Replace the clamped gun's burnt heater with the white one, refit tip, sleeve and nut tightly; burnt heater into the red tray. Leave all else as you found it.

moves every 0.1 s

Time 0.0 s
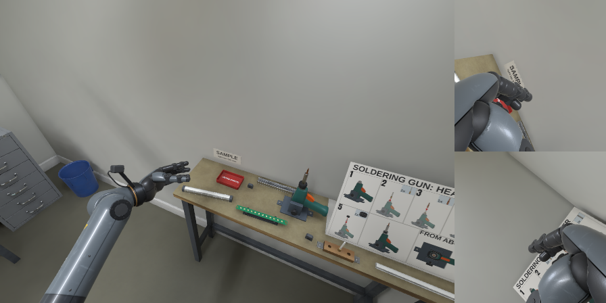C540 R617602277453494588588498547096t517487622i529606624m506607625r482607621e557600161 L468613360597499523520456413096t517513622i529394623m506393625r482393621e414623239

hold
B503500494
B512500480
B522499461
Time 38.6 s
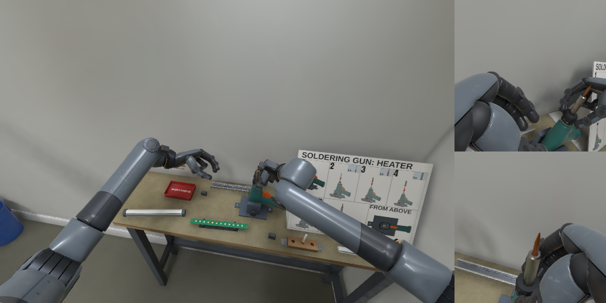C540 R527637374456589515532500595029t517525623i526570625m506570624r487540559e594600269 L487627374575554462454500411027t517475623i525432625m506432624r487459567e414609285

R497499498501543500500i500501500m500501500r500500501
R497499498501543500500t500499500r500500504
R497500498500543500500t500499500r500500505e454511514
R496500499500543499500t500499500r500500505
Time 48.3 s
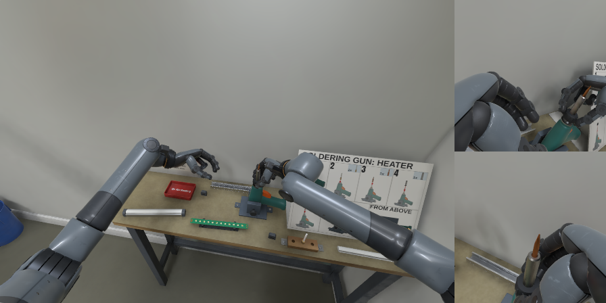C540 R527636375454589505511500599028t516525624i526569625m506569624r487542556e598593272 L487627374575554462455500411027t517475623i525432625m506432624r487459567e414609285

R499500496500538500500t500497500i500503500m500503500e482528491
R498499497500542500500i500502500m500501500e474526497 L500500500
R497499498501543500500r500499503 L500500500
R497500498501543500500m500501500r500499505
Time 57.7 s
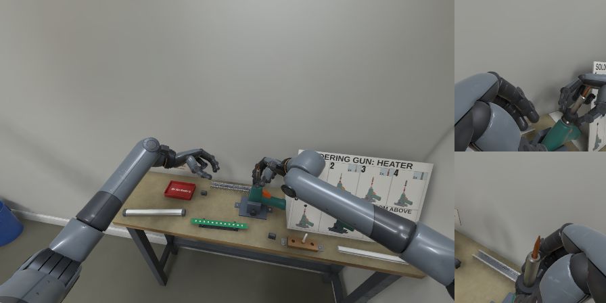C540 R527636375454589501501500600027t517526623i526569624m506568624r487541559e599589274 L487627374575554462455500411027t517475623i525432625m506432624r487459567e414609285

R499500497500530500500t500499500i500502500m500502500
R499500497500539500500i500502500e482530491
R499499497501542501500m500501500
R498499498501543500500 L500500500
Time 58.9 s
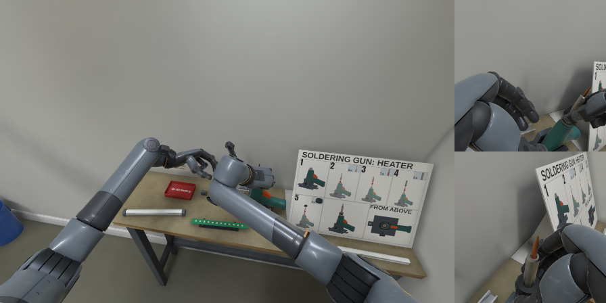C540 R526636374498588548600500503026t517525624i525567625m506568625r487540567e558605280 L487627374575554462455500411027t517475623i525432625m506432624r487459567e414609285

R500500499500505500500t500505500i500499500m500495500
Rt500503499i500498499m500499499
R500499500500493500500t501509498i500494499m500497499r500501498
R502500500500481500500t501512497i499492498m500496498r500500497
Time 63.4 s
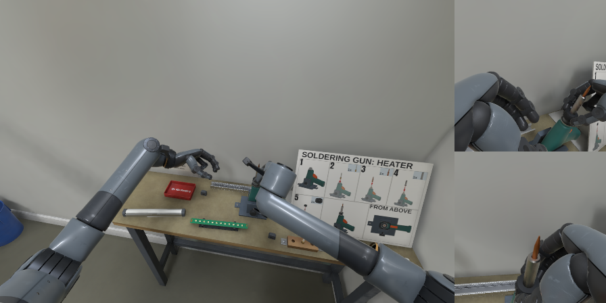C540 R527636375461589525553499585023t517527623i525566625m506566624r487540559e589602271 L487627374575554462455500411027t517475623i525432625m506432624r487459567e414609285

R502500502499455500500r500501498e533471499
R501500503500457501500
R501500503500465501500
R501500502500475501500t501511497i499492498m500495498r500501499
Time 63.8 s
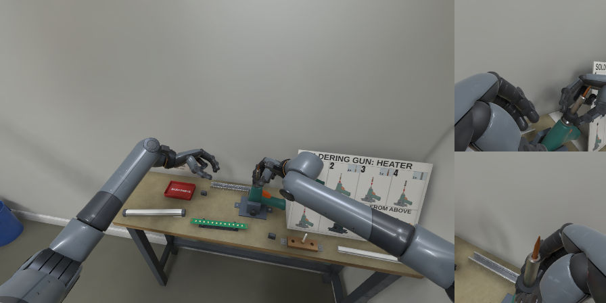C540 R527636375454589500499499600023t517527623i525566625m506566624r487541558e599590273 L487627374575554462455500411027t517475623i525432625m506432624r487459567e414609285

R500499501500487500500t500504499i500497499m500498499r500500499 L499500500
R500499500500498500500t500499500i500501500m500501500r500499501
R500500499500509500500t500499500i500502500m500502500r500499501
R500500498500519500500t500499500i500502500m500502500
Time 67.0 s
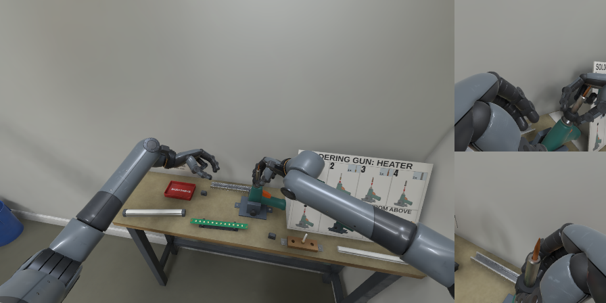C540 R527635375454589499497499600023t517528623i525568624m506567624r487541557e600589273 L487627374575554462455500411027t517475623i525432625m506432624r487459567e414609285

R501496502500489500500
R501496501
R500497500
R500498500500500500500
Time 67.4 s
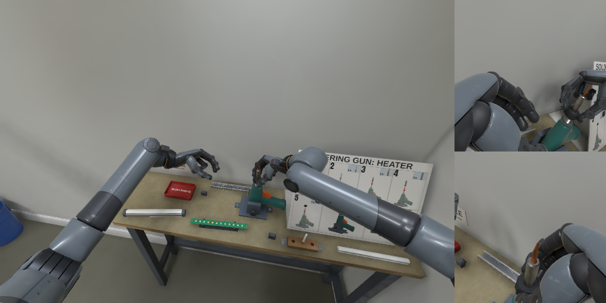C540 R527634375454589496491499600023t517528623i525568624m506567624r487542557e600586275 L487627374575554462455500411027t517475623i525432625m506432624r487459567e414609285

hold
hold
R500495499500500499500
R500489498500500498500
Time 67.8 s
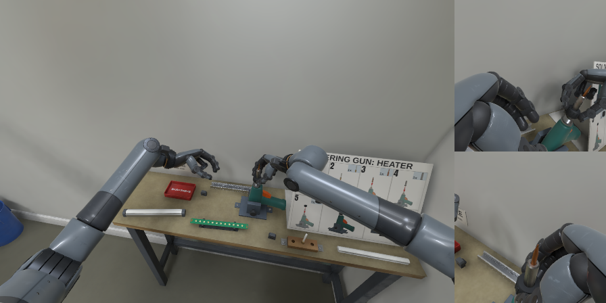C540 R527632375455589496491499600023t517528623i525568624m506567624r487542557e601585275 L487627374575554462455500411027t517475623i525432625m506432624r487459567e414609285

R500482498
R500476499 L501499499
R500473500 L503497500502501502500
R500472500 L507494500505503505500
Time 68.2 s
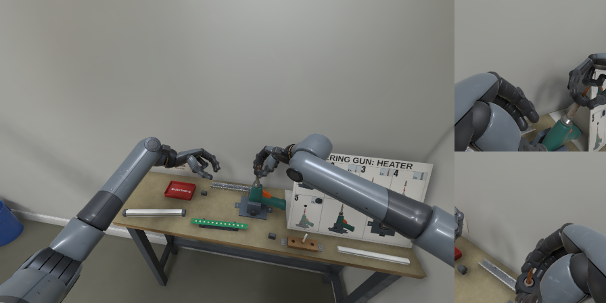C540 R527622374455589496491499600023t517528623i525568624m506567624r487542556e602581276 L488627374574556462453501411027t517475623i525432625m506432624r487459567e414609286

R499469500e505482504 L514489500509507509500
R502466500e506481503 L521484500513511512500
R514470496499499502500 L528479500518514516500
R529478491498498506500 L533475499522516520500
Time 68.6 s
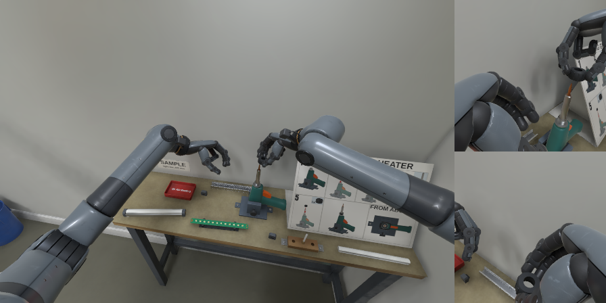C540 R531609373453588495490500600023t517528623i525568624m506567624r487542556e606574275 L497620374553577466438509422027t517475623i525432625m506432624r487459567e416604292

R544488487498498510500 L536473498524518522500
R553499484498498513500 L538474498524518521500
R556507484497497516500 L543479498523517520500
R556511485497496518500 L547486498521516519500
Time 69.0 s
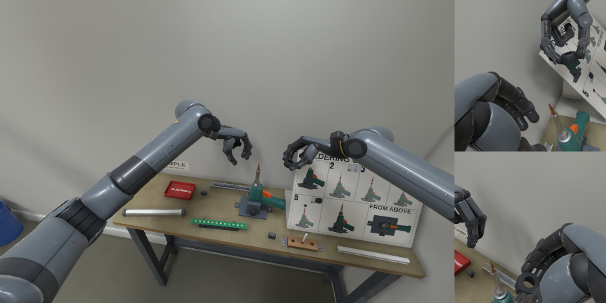C540 R549608367439579491487501599023t517528623i525568624m506567624r487542556e616574263 L510611374523596484419510443027t517475623i525432625m506432624r487459567e423594304

R550511486497496518500 L546498499517513516500
R542510488498497516500 L539508499512509511500
R531507491498497512500 L523516499507505506500
R520505494499498508500 L507519499503502502500
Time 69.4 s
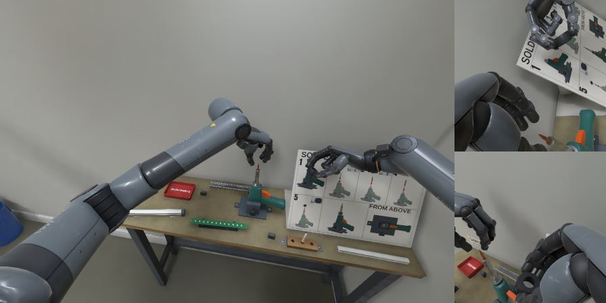C540 R568611362422561486482499598023t517528623i525568624m506567624r487542556e617580255 L526615374503600502410504457027t517475623i525432625m506431624r487459567e434590310

R511503497499499505500 L499516500
R506502498 L498509500
L500504500
hold
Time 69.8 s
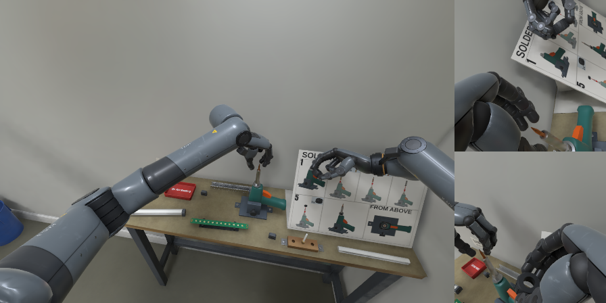C540 R571612361421559485481500598023t517528623i525568624m506567624r487542556e617581254 L526619374504600502410504458027t517475623i525432625m506431624r487459567e435592309

R501500499
hold
hold
R500500500
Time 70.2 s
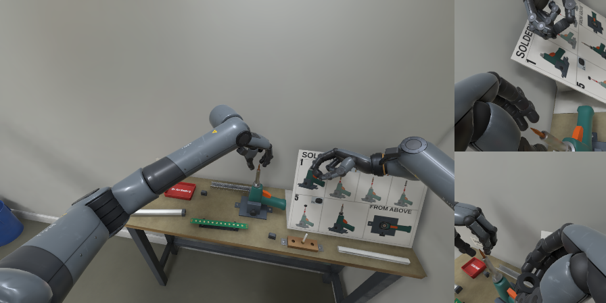C540 R571612361421559485481500598023t517528623i525568624m506567624r487542556e617581254 L526619374504600502410504457027t517475623i525432625m506431624r487459567e435592309

R500500500500500501500
R500500500
hold
hold
L501504498
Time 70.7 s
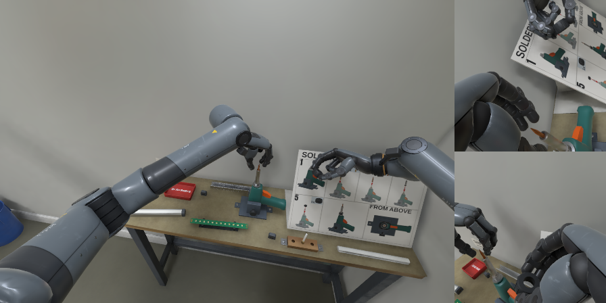C540 R571612361420558485481500598023t517528623i525568624m506567624r487542556e617581254 L526619374504600502410504457027t517475623i525432625m506431624r487459567e435592309

L502508497t500498500i500502500m500502500
L502512497i500501500m500501500
L501513498t500494499i500503499m500502499r500500498
L501510499t500501500i500501500m500499500r500501500
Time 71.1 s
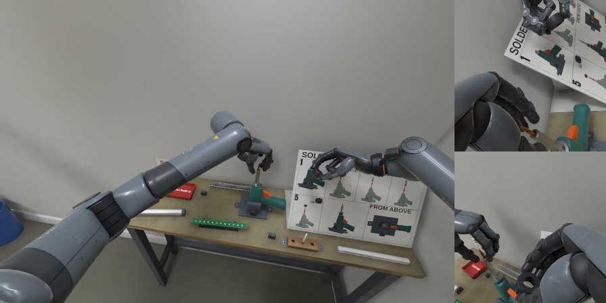C540 R571612361420558485481500598023t517528623i525568624m506567624r487542556e617581255 L527623373504600502410504457023t517473623i525433624m506433624r487459566e435594308

L500506500t500498500i500501500m500501500r500501500
L500503500t500495499i500503500m500503500r500500498
Lt500500501i500500501m500501501r500500501
Lt500500501i500501500m500500501r500500501
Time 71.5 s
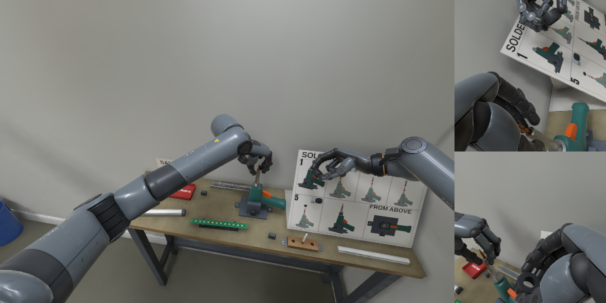C540 R571612361420558485481500598023t517528623i525568624m506567624r487542556e617581255 L527625373504600502410504457019t517471623i525435625m506434625r487460566e435594308

Lt500496499i500503499m500502499r500500499
Lt500497500i499505500m500505500r500500501
Lt500496500r500500501
Li500503501m500504501
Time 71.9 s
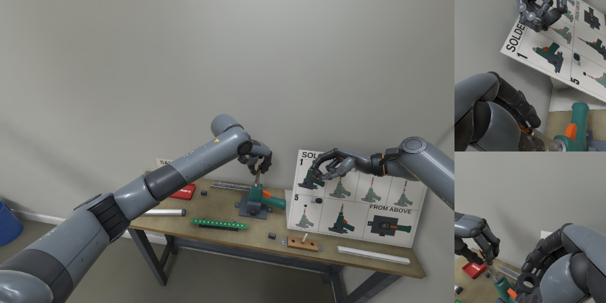C540 R571612361420558485481500598023t517528623i525568624m506567624r487542556e617581254 L527625373504600502410504457012t517467623i525439625m506439625r487460567e435594308

Lt500497500i499505500m500505500
Rm500491496r500501500 Lt500497501i499506500m500506500
Lt500496500i499507499m500506499
Lt500498499i500502499m500501499
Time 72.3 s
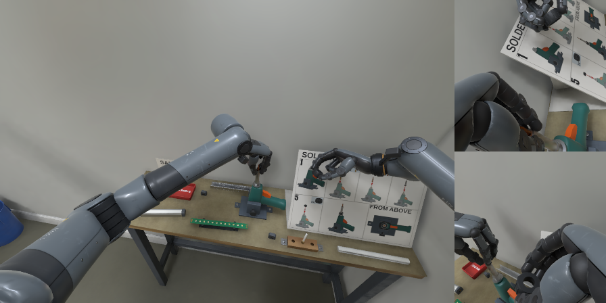C540 R571612361420558485481500598023t517528623i525567624m506566624r486543556e617581255 L527625373504600502410504457006t517466624i524444625m506444625r487460567e435594308

Lt501494497i500502498m500501498r500500499
Lt501489496i500504498m500503498r500500497
Lm500504498
Li500505498r500500497
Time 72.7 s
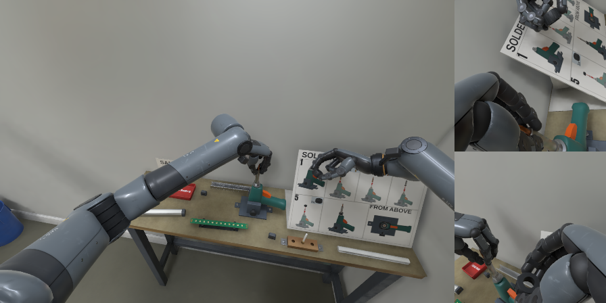C540 R571612361420558485481500598023t517528623i525567624m506566624r486543556e617581254 L527625373504600502410504457005t517464623i524443625m506443624r487460564e435594308

Lm500505498r500500497
Lr500500497
Lr500500497
hold
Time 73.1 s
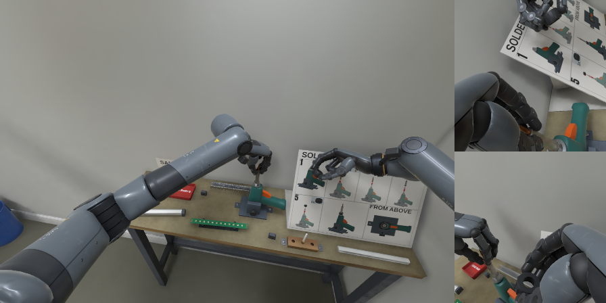C540 R571612361420558485481500598023t517528623i525567624m506566624r486543556e617581254 L527625373504600502410504457005t517464623i524444624m506443624r487460560e435594308

L500496500r500499497
L500490500
L500483500
L499479499r500499499
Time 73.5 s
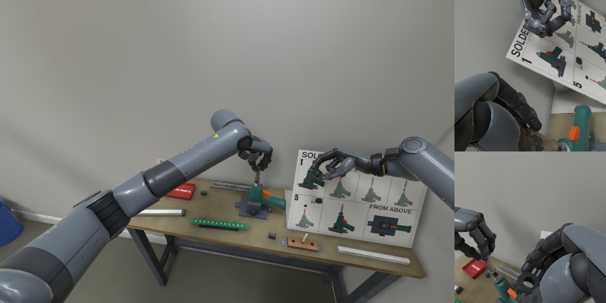C540 R571612361420558485481500598023t517528623i525567624m506566624r486543556e617581254 L527620373504600502410504457005t517464623i524444624m506443624r487459558e435593308

L499475499
L500472500
L500471500i500505499r500499499
L500470500
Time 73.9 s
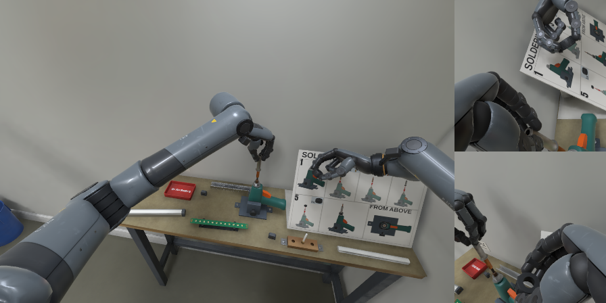C540 R571612361420558485481500598023t517528623i525567624m506566624r486543556e617581254 L527608373504600502410504457005t517464623i524444625m506443624r486458557e435589311

L499470499
L495475498
L484500496500498500500
L473527493500496500500
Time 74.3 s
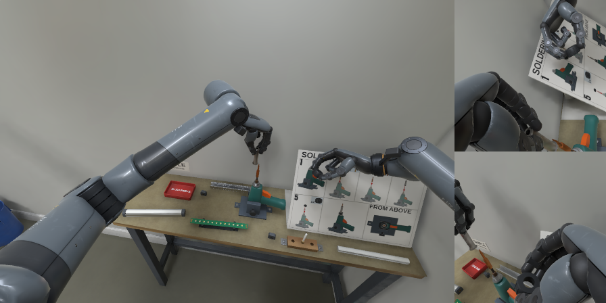C540 R571612361420558485481499598023t517528623i525567624m506566624r486543556e617581255 L522604372504600502411504456005t517464623i524444625m506443624r486457557e433586312

L466545491499495500500
L464550491500494500500
L465551491500494500500
R500500500 L467551491500495500500
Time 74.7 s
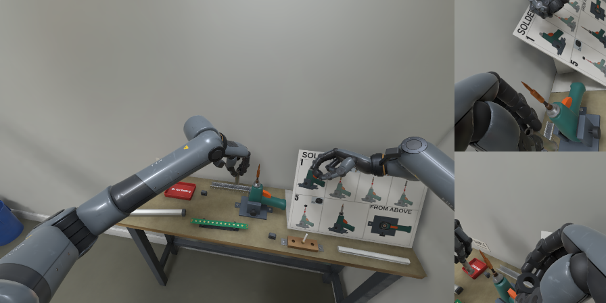C540 R571612361420558485481500598023t517528623i525567624m506566624r486543556e617581254 L507625368504600502415505448005t517464623i524444625m506443624r486457557e420597300

L470550492500495500500
R500500500 L474549493500496500500
L482544495
L491539498500499501500
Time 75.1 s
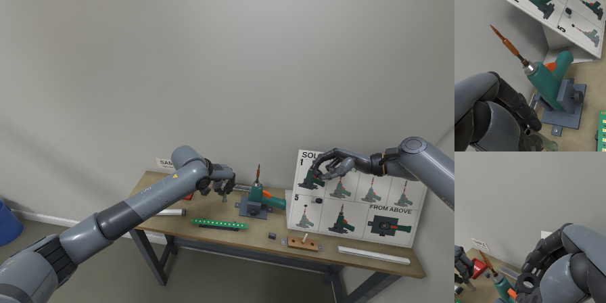C540 R571612361420558485481500598023t517528623i525567624m506566624r486543556e617581255 L498645366504600503417505444005t517464623i524444625m506443624r486457557e413604290

L498535500
L500533500
L500527500
L500521499
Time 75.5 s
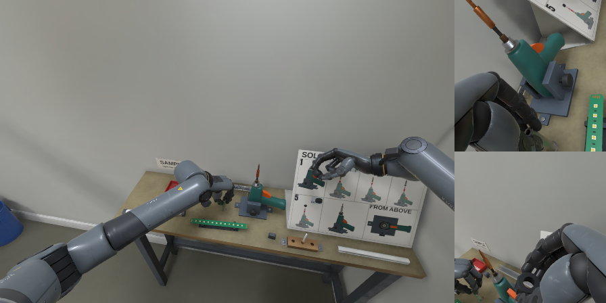C540 R571612361420558485481500598023t517528623i525567624m506566624r486543556e617581255 L497657366503600503417504444005t517464623i524444625m506443624r486457557e414608287

L500514499
L500508500
hold
hold
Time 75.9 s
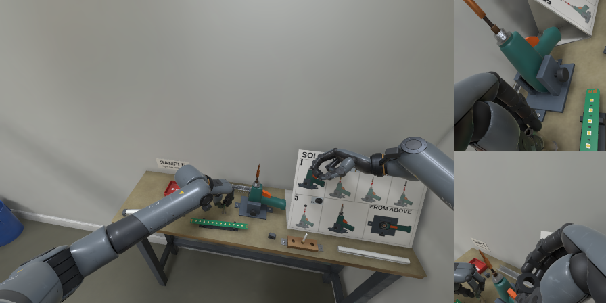C540 R571612361420558485481500598023t517528623i525567624m506566624r486543556e617581255 L497661366503600503417504444005t517464623i524444625m506443624r486457557e415609286

hold
L500501500500500499500
L500504500
L501506499500500499500
L501506499
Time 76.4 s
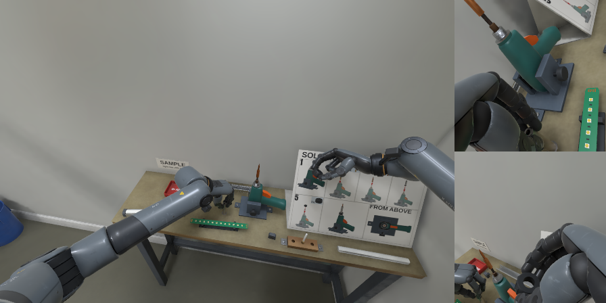C540 R571612361420558485481500598023t517528623i525567624m506566624r486543556e617581255 L498663366504600503417505444005t517464623i524444625m506443624r486457557e415609286

L500505500501500499500
L500504500
hold
hold
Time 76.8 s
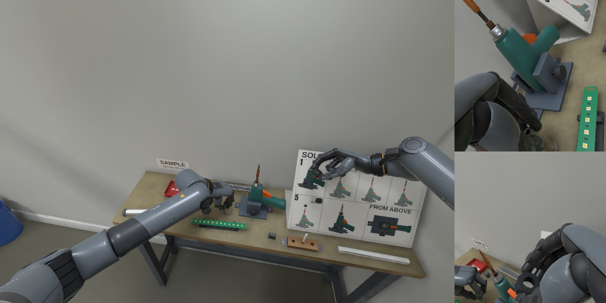C540 R571612361420558485481500598023t517528623i525567624m506566624r486543556e617581255 L498664366505600503417506444005t517464623i524444625m506443624r486457557e416610285

Lt501493498i500504499m500503499
Lt500498500i500501500m500501500
Lt500501500i500499500m500499500
Lt500501500i500499500m500499500
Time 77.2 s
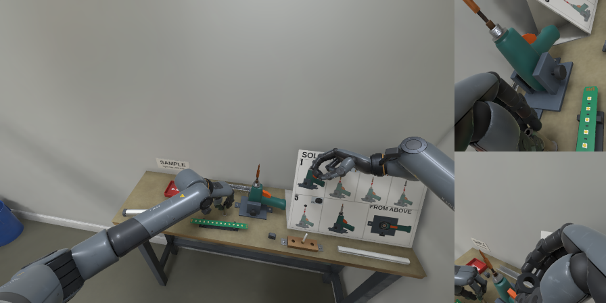C540 R571612361420558485481500598023t517528623i525567624m506566624r486543556e617581255 L498664366505600503417506444007t517466623i524443625m506442625r486457557e416610285

Lt500502500i500498500m500498500
L500501500t500502500i500497500m500497500
Lt500506500i501493500m500493500r500501502
Lt500508500i501490500m500491500r500501505
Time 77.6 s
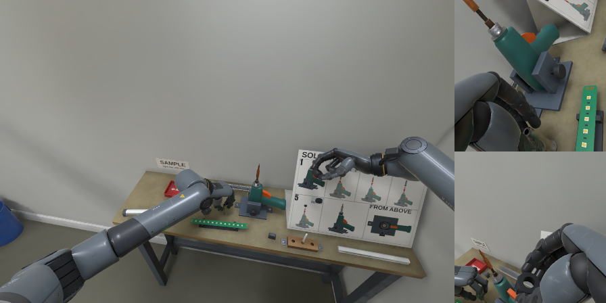C540 R571612361420558485481500598023t517528623i525567624m506566624r486543556e617581255 L498665365505600503417506444017t517470623i525438625m506436625r487458558e416610285

Lt500506500r500502506
Lr500502506
Lr500501505
hold
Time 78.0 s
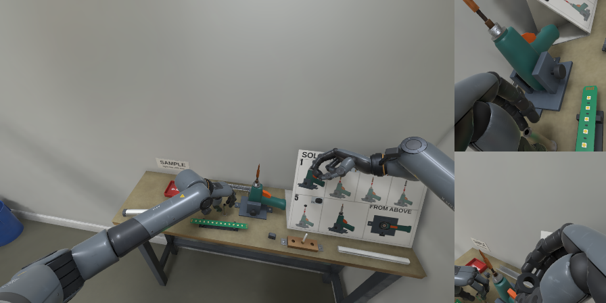C540 R571612361420558485481500598023t517528623i525567624m506566624r486543556e617581255 L498665366505600503417506444027t517475623i525431625m506431625r487460565e416610285

Lr500500502
Lr500500501
L500499500
L500494500
L500487500t500498500i500502500m500502500
L501475500t501497499i500503499
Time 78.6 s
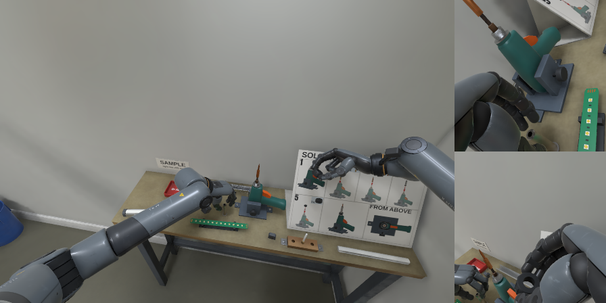C540 R571612361420558485481500598023t517528623i525567624m506566624r486543556e617581255 L498662365505600503417506444026t517474623i525432625m506432625r487460566e415609285

L503463500t500499500i500502500m500502500
L509454502500502499500t500498500i500502500
L515449504500504499500t500495499i500503499m500502499r500500498
L519445505500505500500t500501501i500500499m500501500r500500501
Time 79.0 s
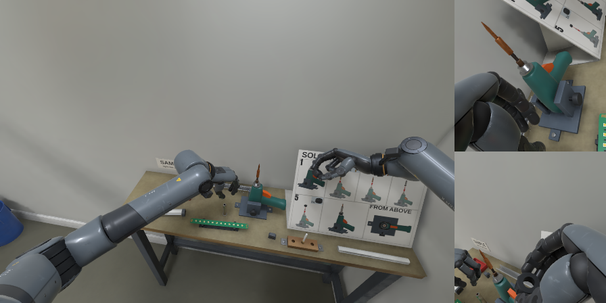C540 R571612361420558485481500598023t517528623i525567624m506566624r486543556e617581255 L501644367506600504416507446020t517471623i525435624m506434624r487460566e414605290

L520445505500505500500t500502501i500498500m500499500r500500501
L520445505500505500500i500498501m500499501
L522446505500505500500
L530455507500505499500
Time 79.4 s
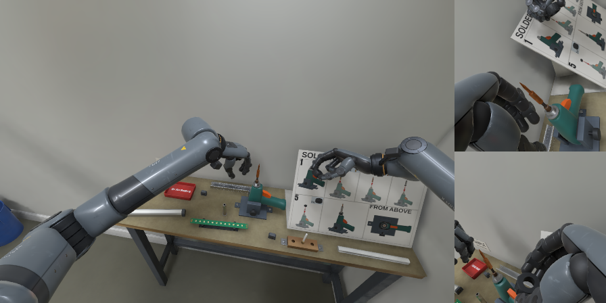C540 R571612361420558485481500598023t517528623i525567624m506566624r486543556e617581255 L510620369506600504412507453023t517473624i525434625m506433625r487460567e420596301

L538468510500505499500
L537491510
R501500500 L530511508500502500500
L516520504
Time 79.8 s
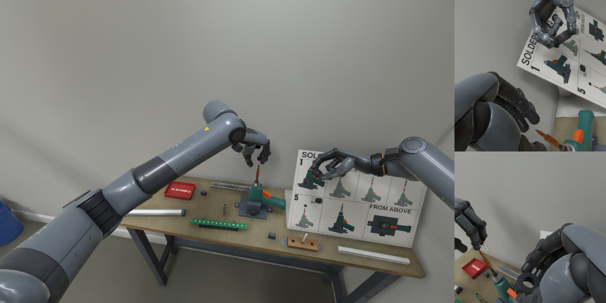C540 R571612361420558485481500598023t517528623i525567624m506566624r486543556e617581254 L525614373507600503410507458023t517473624i525434625m506433625r487460567e432592308

L504518501
R498499500 L498513500
L498508500
hold
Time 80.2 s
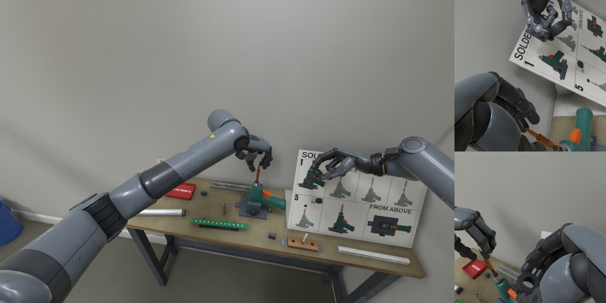C540 R571612361420558485481500598023t517528623i525567624m506566624r486543556e617581255 L526620373507600503410508458023t517473624i525434625m506433625r487460567e434594308

hold
R501500499 L501500499
hold
hold
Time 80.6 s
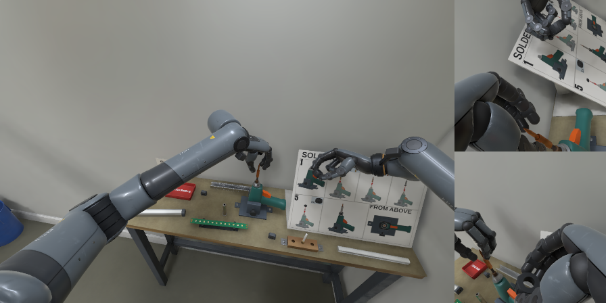C540 R571612361420558485481500598023t517528623i525567624m506566624r486543556e617581254 L526620373507600503410508458023t517473624i525434625m506433625r487460567e433594307

hold
L500504501
L499507501t500498500i500501500m500501500
L499509500t500494499i500503499m500503499r500500499
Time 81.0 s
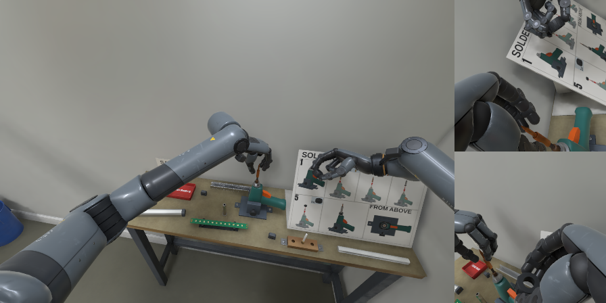C540 R571612361420558485481500598023t517528623i525567624m506566624r486543556e617581254 L526622373507600503410508458021t517472624i525434625m506434625r487460567e433595307

L499509500t500498500i500501500m500501500r500500499
L500508500i500501500m500501500r500499500
L500505500r500500501
hold
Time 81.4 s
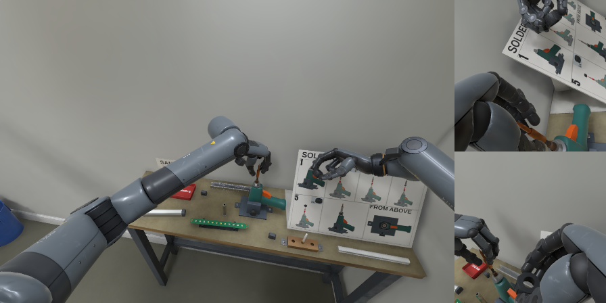C540 R571612361420558485481500598023t517528623i525567624m506566624r486543556e617581254 L526625373507600503410508458018t517470624i525436625m506435625r487460567e434596306

hold
Lt500497500i500503500m500503500
Lt500494500i500505500m500506500
Li500505500
Lt500495500i500505500m500506500
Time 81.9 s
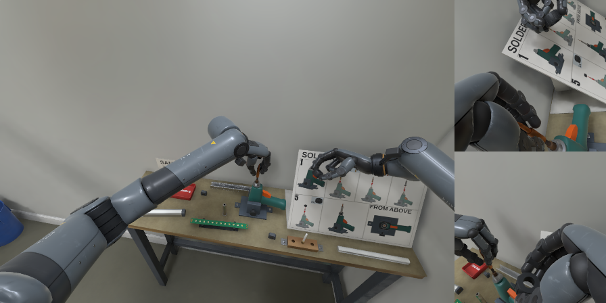C540 R571612361420558485481500598023t517528623i525567624m506566624r486543556e617581254 L526625373507600503410508458009t517466624i525440625m506440625r487460567e434596306

Lt500495500i500505500m500506500
Lt500495500i500505500m500506500
Lt500499500i499506500m500503500
Lt500496498i500502499m500502498r500500499
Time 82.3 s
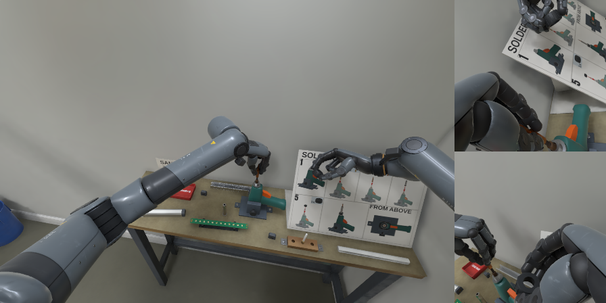C540 R571612361420558485481500598023t517528623i525567624m506566624r486543556e617581255 L526625373507600503410508458002t517463624i524445626m506445626r487460567e433596306

Lt501491497i500503498m500503498r500500497
Lt502487495i500503497m500505497
Lt502488496i500504498r500500497
Lt501490497i500506498r500500497
